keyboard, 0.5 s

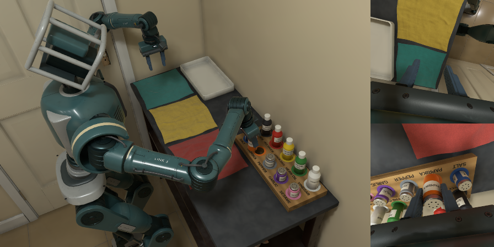R 152 989 909, 25 96 10, -38 0 92, 35. L -215 841 1261, 1 100 0, -92 1 -39, 50. Base. Camera 1897, -8 69 72, 99 11 0

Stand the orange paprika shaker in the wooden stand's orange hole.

R> d25 f18 w11 x4
